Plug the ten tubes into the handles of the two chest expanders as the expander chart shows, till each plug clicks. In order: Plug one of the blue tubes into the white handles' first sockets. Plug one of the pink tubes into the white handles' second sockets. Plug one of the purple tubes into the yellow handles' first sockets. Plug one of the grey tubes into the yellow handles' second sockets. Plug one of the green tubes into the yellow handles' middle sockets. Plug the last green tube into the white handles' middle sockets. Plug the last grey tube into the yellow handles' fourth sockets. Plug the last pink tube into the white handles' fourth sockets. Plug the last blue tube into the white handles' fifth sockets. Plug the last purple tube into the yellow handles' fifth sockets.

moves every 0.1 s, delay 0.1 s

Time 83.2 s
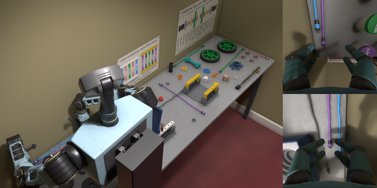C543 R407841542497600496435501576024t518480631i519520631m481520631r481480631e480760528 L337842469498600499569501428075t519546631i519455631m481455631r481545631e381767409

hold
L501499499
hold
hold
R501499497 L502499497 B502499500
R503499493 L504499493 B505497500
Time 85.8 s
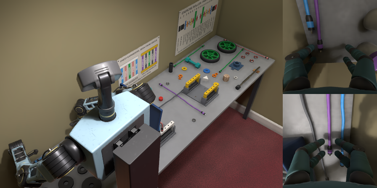C543 R407852542497600497434501575024t518480631i519520631m481520631r481480631e477764531 L336852468497600497568500426075t519546631i519455631m481455631r481545631e380770411

R501508499 L501506499
hold
hold
hold
Lt500495500i500506500m500507500r500495500
Lt500489500i500512500m500513500r500489500
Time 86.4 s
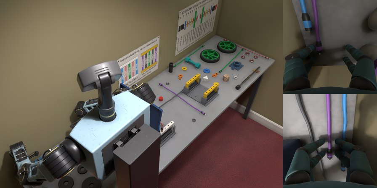C543 R407856542497600497434500575024t518480631i519520631m481520631r481480631e475766529 L336856467496600497568500426075t519546631i519455631m481455631r481545631e381770413

Lt500489500r500489500
Lt500489500i500512500m500512500r500489500
Lt500488500i500512500m500512500r500488500
Lt500488500i500512500m500512500r500488500
Rm500500501r500500501 Lt500489500i500512500m500511500r500487500
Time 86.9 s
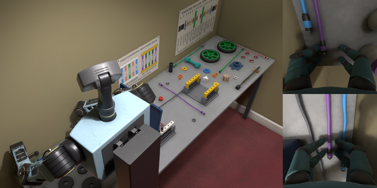C543 R407856542497600497434500575024t518480631i519520631m481520631r481480631e475766529 L336856467496600497568500426044t519530632i519470631m481470631r481531632e381770413

Lt500492498i500511497m500510498r500489497
Lt500496500i500505500m500504500r500495500
Lt500492497i500512496m500511496r500488496
Lt500485494i500521491m500521491r500478491
Lt500501501i500498501m500498501r500502501
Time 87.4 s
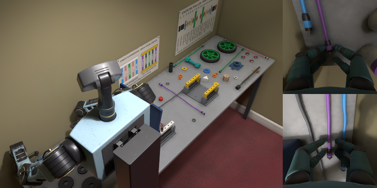C543 R407856542497600497434500575024t518480631i519520631m481520631r481480631e475766529 L336856467496600497568500426018t519517630i519483630m481483630r481517630e381770413

Lt500506502i500492503
L501502499t500508503i500489504
Rt500504500i500495500m500494500r500506500 L501504499t500498501i500500502m500501502r500499502
Lm500503501r500496501
Rt500504500m500494499 Lt500494500i500506500m500504500r500495500
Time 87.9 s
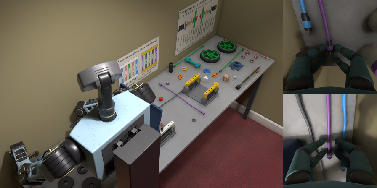C543 R407856542497600497434500575023t518480631i519520631m481520631r481480631e475766529 L336856467497600497567500426021t519519631i519481631m481483631r481517631e381770414

Rt500504500i500495500m500494499r500506499 Lt500494500i500506500m500505500r500494500
R501502500t500504500i500495500m500494499r500506499 Lt500494500i500507500m500505500r500494500
Rt500504500m500495500 Lt500499500i500502499m500505500r500495500
Rt500504500i500495500m500501500r500501500 L501502499m500505500r500494500
Rt500504500i500495500m500501500 Lm500505500
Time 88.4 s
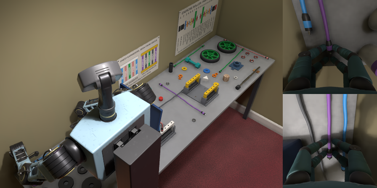C543 R407856542497600497434500575008t518488631i519512631m481513631r481485631e475766528 L336856467496600498567501426012t519512632i519484632m481491631r481508631e381770414

Rt500504500i500495500 Lt500492497i500512496m500507496r500492496
Rt500505500i500495500 Lt500483492i500527487m500521487r500478486
Rt500506500i500494500 Lt500474486i500538477m500532476r500467475
Rt500503499i500493499 Lt500474485i500540473m500534474r500466473
Rt500508496i500489495m500492497r500509497 Li500540473
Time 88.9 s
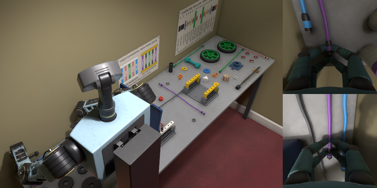C543 R407856542497600497434500575004t518490632i519510632m481513631r481484631e475766528 L336856467497600498567501426009t519510631i519485631m481494630r481504630e381770414

Rt500519490i500474485m500476488r500525488
Rt500528484i500463473m500465478r500536478
Rt500530481i500460469m500463474r500538474
hold
Rr500537475
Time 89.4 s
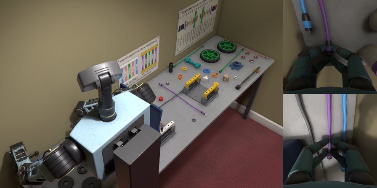C543 R407856542497600497434500575001t518491632i519508632m481511630r481487631e475766528 L336856468496600498568501426008t519509630i519486631m481494630r481504630e381770414

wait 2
L502501498499500500500t500487494i500522490m500519490r500481489
L503501498t500501500i500501500m500501500r500501500
L504500498t500502500i500498500m500498500r500502500
L504500498499501500500t500504500i500496500m500496500r500504500
Lt500508500i500492500m500490500r500511500
L503500499t500508500i500492499m500490500r500511500
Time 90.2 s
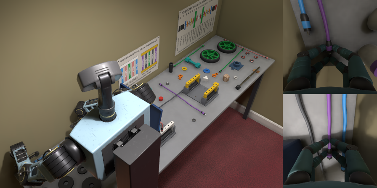C543 R407856542497600497434500575001t518491632i519508632m481511630r481487630e475766528 L336856467496600497567500426013t519512631i519483631m481492630r481507631e381770413

L502499499t500504500i500492499r500509500
L502496500i500494500r500505500
L503491501500500499500i500500501m500498500
L506487504501500498500i500506500
L512485510503500497500i500506500
